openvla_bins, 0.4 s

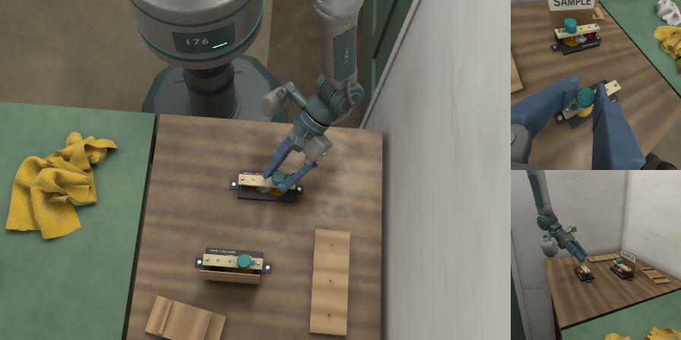R 36 10 1295, -54 69 48, -68 -69 23, 28. Base. Camera 1315, 0 -33 -94

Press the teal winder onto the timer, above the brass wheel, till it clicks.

128 131 136 128 128 128 48 128 128 128
